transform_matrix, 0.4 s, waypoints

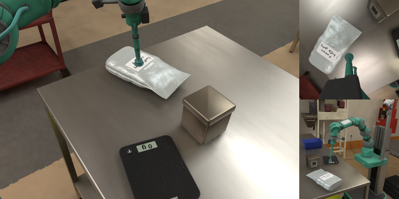R 710 263 1027, 15 7 -99, -45 -88 -13, 40. Camera 317 -328 1543, 43 58 -69, 81 -58 2
matrix: 0.879 -0.455 0.145 0.710 -0.467 -0.881 0.070 0.263 0.096 -0.129 -0.987 1.027; gripper: 0.040

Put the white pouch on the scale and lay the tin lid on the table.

matrix: 0.851 -0.494 0.179 0.776 -0.513 -0.854 0.080 0.362 0.114 -0.160 -0.981 0.979
